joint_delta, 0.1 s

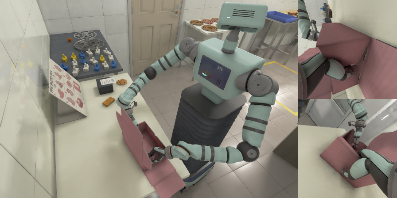R joints 44 31 -39 64 112 -75 -52, 515 -119 31, 4 15 -99, 6 99 15, 4, tips 13 34 102, 17 50 105, 4 51 104. L joints 34 33 -46 85 58 -34 -56, 542 94 28, 71 1 -71, -2 100 0, 0, tips 13 -31 104, 17 -41 104, 6 -40 105. Torso joints 304. Base. Camera 830 433 871, -44 -60 -67, -83 56 5

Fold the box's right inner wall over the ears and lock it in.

R510486486472483502507496t501507498i500492498m500497500 L497496497486492524479500t503471485i498516491m498509494 T499 B500500500
